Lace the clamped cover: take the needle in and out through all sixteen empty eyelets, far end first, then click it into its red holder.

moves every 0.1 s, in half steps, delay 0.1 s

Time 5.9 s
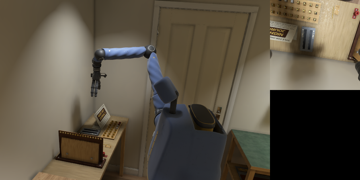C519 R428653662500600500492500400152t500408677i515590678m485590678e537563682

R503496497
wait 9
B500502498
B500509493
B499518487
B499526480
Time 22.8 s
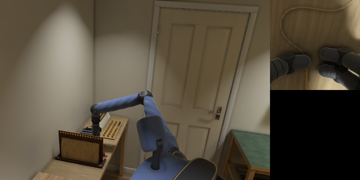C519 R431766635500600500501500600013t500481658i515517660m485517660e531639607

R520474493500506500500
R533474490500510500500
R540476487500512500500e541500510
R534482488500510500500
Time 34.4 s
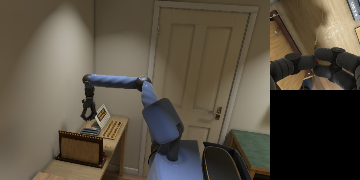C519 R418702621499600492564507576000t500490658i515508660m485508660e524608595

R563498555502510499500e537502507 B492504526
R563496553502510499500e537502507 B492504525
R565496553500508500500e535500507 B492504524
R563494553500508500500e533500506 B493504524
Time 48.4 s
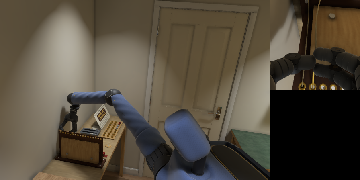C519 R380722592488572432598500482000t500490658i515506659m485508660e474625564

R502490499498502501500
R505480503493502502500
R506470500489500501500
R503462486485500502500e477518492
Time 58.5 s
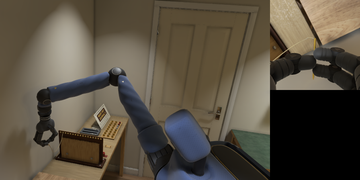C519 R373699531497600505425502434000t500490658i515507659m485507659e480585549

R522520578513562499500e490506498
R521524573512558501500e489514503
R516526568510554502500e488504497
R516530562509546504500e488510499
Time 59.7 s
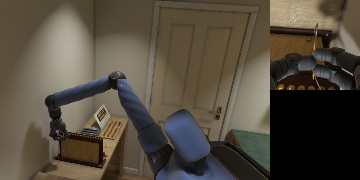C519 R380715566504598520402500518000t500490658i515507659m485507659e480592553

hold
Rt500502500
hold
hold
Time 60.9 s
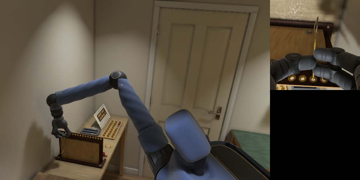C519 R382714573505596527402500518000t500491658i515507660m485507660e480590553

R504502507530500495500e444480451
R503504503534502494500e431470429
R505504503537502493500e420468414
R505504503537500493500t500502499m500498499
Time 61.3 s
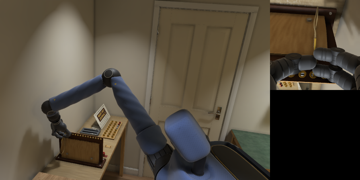C519 R382715575510587549402500519000t500491658i515507660m485507660e468583538

R503504505534498494500
R505504505532498496500
R505502505528500497500
R503502503521500497500
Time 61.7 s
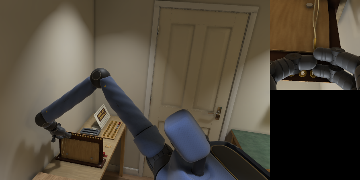C519 R383716577512572568402500518000t500491658i515507660m485507660e455583526

R503502503515500498500e459516465
hold
R504498501502500499500i500497499
hold
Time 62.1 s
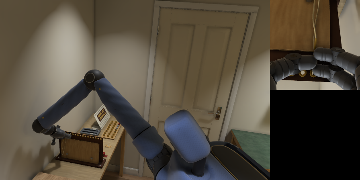C519 R383717577513567573402500518000t500491658i515507659m485507660e451583521

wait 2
Rt500501499i500498500m500499499
Rt500497500i500503500m500503500
Rt500493500i500508500m500508500
R504498501t500491501i500510501m500510500
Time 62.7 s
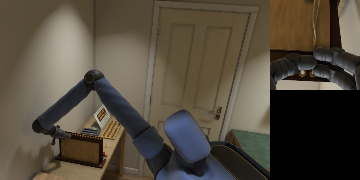C519 R383717577513567573402500518000t500490657i515508659m485507659e451583521

Ri500508501m500511501
Rm500509502
Rm500506501
hold
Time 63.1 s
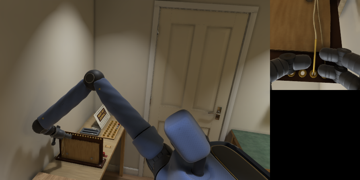C519 R383717577513567573402500517012t500482659i515517660m485517659e450583521

Rm500504502
Rm500503502
R501500496m500502502
R500506490496502501500
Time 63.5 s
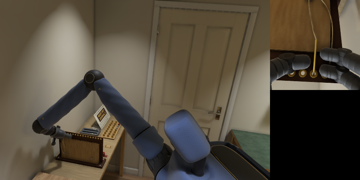C519 R383717577513567573401500517014t500481659i515517660m485519660e450583521

R499514479494502500500m500499501
R498520468493500502500m500497499
R498520468493500502500
R499516473494500500500
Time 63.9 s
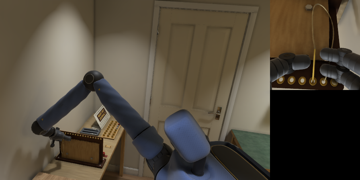C519 R382721573512570570402500518014t500481659i515517660m485519661e449585521

R500510482
hold
hold
R502496499
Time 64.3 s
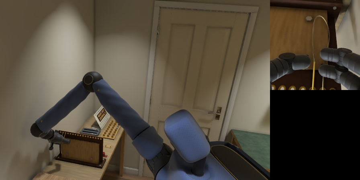C519 R381724570513571569402500518014t500481659i515517660m485518660e449586521

hold
hold
hold
hold
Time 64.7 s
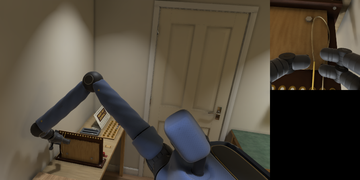C519 R381724570513572569402500518014t500481659i515517660m485518660e449586521

Rt500505500i500495500m500495500
R504498501
Ri500495500m500495500
Rt500504500i500495500m500495500
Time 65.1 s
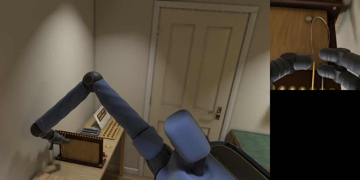C519 R381724570513572569402500518006t500485659i515513660m485514660e449586522

Rt500504500i500495500m500495500
Rt500504500i500495500m500495500
Rt500501500i500499500m500499500
Rt500502499i500498499m500498499
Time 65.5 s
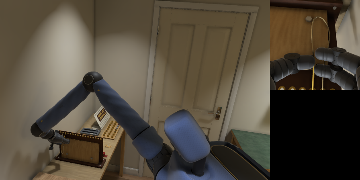C519 R381724570513572569402500518000t500489659i515508660m485509661e449586522

Rt500503497i500497498m500497498
Rt500503498
hold
R503494497
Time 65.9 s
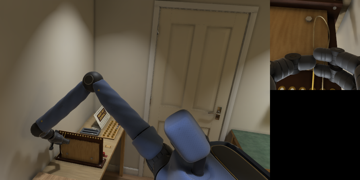C519 R381724570513572569402500518000t500490658i515506659m485509660e449586521

R502486492502500500500
R500478490506500500500
R500470498511500499500m500497499
R503466511513500499500t500502499
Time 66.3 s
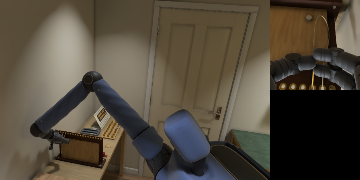C519 R381721569513569571402500518000t500491658i515506659m485508660e448585518

R507464520513502499500m500496498
R508466525513502497500
R508472527513500497500t500502499i500499500
R508478527513500497500
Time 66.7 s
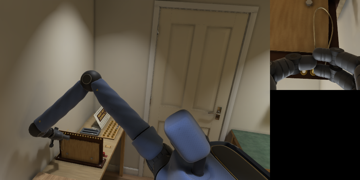C519 R382714574514563577402500518000t500491658i515506659m485508661e447583516

R506484518t500501500i500500501m500498499
R504490507m500498499
R503494503502500500500
Rm500498499
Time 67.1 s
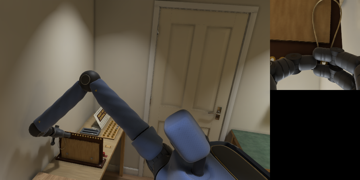C519 R382712578515559579402500518000t500491658i515506660m485508660e446583515

R502496499
hold
hold
hold
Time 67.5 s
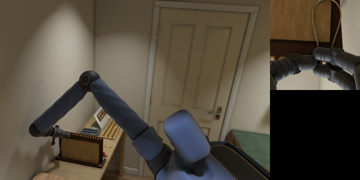C519 R382712578515559580402500518000t500491658i515506660m485507660e446583515

Rt500499500i500501500m500500499
Rt500495500i500506500m500505499
Rt500491501i500510500m500509500
Ri500510500
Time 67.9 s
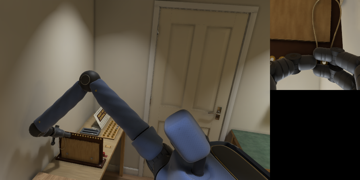C519 R382712578515559580402500518000t500488658i515509660m485510659e446583515

Rt500495500
Rt500498500m500503500
hold
Rm500501500
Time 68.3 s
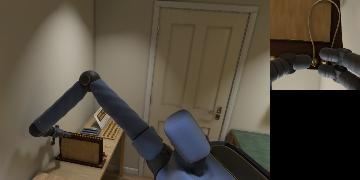C519 R382712578515559580402500518012t500482659i515517660m485517660e446583515

hold
hold
R503490497493500502500
R501482496483500504500
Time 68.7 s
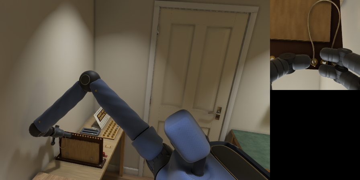C519 R382712578515559579402500518013t500482659i515517660m485517660e447583516

R503474497472500505500
R503470497468500506500e564482559
R503470497465500508500e567488562
R501472496463500507500
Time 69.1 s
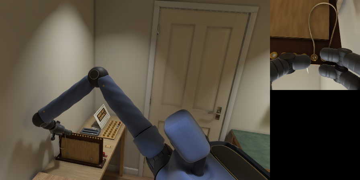C519 R382708577512572568402500518013t500482659i515517660m485517660e458578525

R503478503461500507500
R504486509463500507500
R505488514463500507500
R505490512463500507500
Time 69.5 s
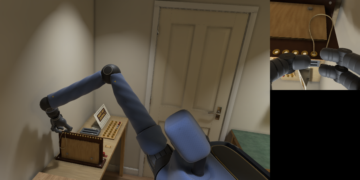C519 R382705577508590542402500518013t500482659i515517660m485517660e477579543

R505490512463500507500
R505490514463500507500
R505490514463500507500
R505490514463500507500
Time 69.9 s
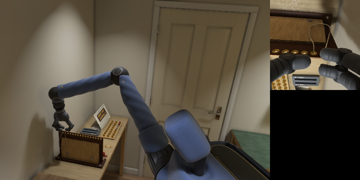C519 R383703580503599516402500518013t500482659i515517660m485517660e487587555

R507494514463500507500
R508498516464500505500
R508500516466500506500
R505502514465500508500
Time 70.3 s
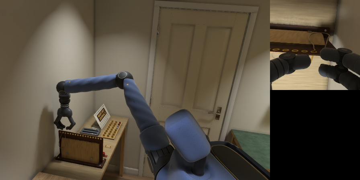C519 R383703583498599489402500518013t500482659i515517660m485517660e492596562

R507502514463500507500
R506502516463500507500
R505508514463500507500
R505516512464500505500
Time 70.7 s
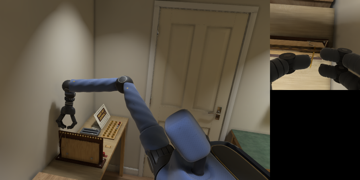C519 R383704586493592462402500518013t500482659i515517660m485517660e490605566

R505528512463500507500
R504538509465500508500
R506540508468500506500
R503532505474500506500
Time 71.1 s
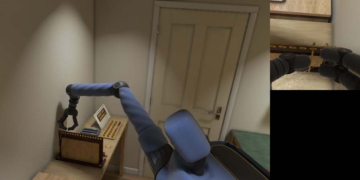C519 R383711588489579439402500518013t500482659i515517660m485517660e482615565

R504518501484500504500
hold
hold
hold
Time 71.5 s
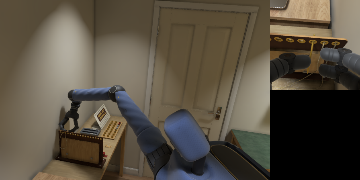C519 R383715589488572432402500517013t500482659i515517660m485517660e481619566

R510498494
R514500493
R512502486
R505506479
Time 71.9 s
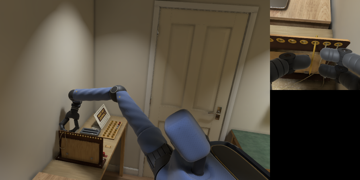C519 R385715588488572432402500518013t500482659i515517660m485517660e483619567

R502504482
hold
hold
R503496495i500501502
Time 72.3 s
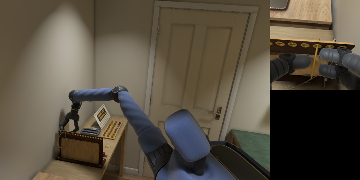C519 R385716586487572432402500518013t500482659i515517659m485517660e485620568

R503496495500500500500
hold
Rt500505500i500497502m500495500
Ri500496501
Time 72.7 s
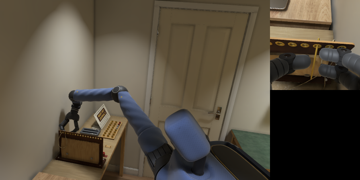C519 R385716586487572432402500518012t500482659i515516659m485517660e484620568

Rt500505500i500496501m500495500
Rt500504500i500496501m500495500
Rt500504500i500496501m500495500
Rt500504500i500495500m500495500
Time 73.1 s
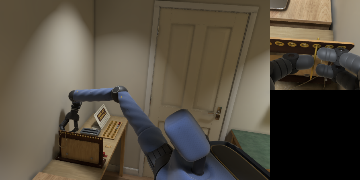C519 R384716586487572432402500518001t500488659i515512660m485511660e484620568

R503496495502500500500t500504500i500495500m500495500
R505494495506500500500t500500499i500499499m500499499
R507494498511500499500t500503498i500497499m500497498
R506498501513500497500t500504497i500496498m500496497
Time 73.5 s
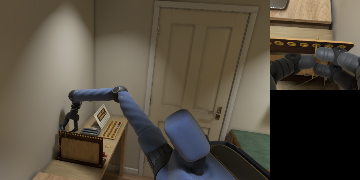C519 R385716586488574434402500518000t500489659i515510660m485508661e485619568

R507504512513500497500
R508512525510498500500
R513512538510498502500m500497499
R518494554516496510500
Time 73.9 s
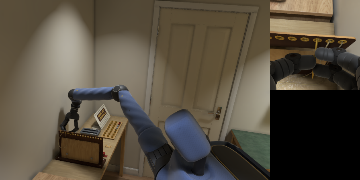C519 R385719590489579440401499517000t500490659i515509660m485508660e484619568

R518470560523492516500
R520458559526490519500
R518458554527488517500e530498512
R518462554527488517500e527512515
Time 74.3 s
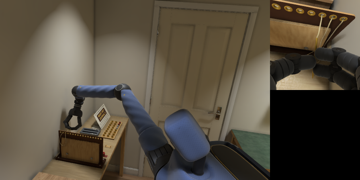C519 R388714604482586452402485510000t500490659i515509660m485507660e493616571

R518466560530478520500e524498510
R522472569535464523500
R523476572537456524500
R523482574537452524500
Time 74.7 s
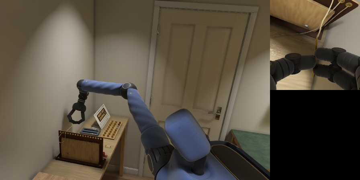C519 R392708619476592468406470485000t500490659i515509660m485507660e502614574

R521486573540450522500
R521488573540448522500
R521488571537448524500
R523486574537450524500
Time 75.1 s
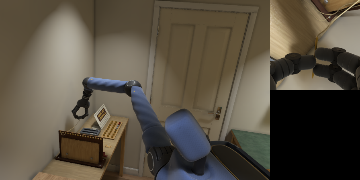C519 R395706636469594483426465443000t500490659i515509660m485507660e510610575

R521486571539450524500
R519488564538448522500
R514492534533444518500
R506496500528444513500
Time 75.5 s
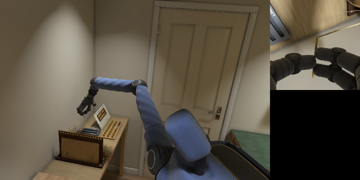C519 R399704651459591492460474412000t500490659i515509660m485507660e518608576

R501498463523440508500
R495500437518436500500
R492502426517436498500
R490504423517436498500
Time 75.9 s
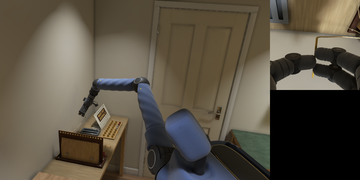C519 R398705642460591487505489401000t500490659i515509660m485507660e517600573

R492504424517436498500
R492502424515434498500
R492502424515434498500
R492504424515436498500
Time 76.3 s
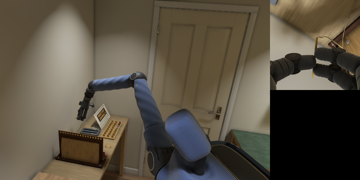C519 R396707626469593481552500414000t500490659i515509660m485507660e509590566

R492504426513440497500
R491508428511444497500
R490512432508450494500
R489514435506454493500
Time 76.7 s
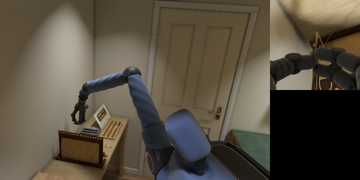C519 R394709610481596480584505446000t500490659i515508660m485507660e498581556

R491516438504458493500t500504498m500496498
R492516440504460493500t500505497i500497498
R494512451504466493500i500496498
R497508464503476495500t500506497m500495497
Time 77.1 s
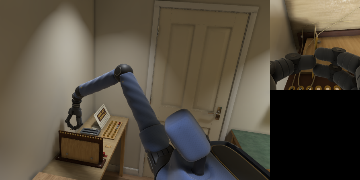C519 R392714597493598479597501474000t500490659i515508660m485507660e485577547

R500500482500488498500
Rt500506496
R504496499
R502496499
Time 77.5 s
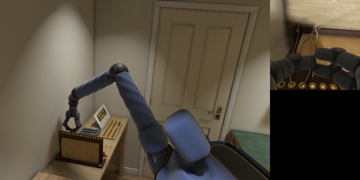C519 R391715594497598480598500482000t500491659i515509660m485508660e483577545

hold
hold
hold
hold
